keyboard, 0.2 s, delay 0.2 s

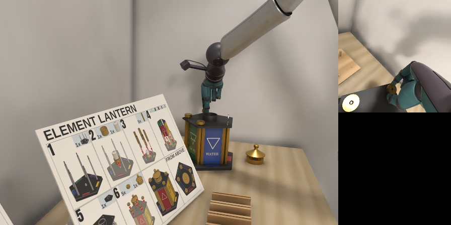R 142 288 1125, 1 100 0, 1 0 100, 10, tips 14 28 125, 16 63 126, 7 44 70, -10 42 62, -21 40 56. Base. Camera 1255, 1 26 97, 100 -3 0

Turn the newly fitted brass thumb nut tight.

> z7 thumb 0 -3 1 index -1 3 1
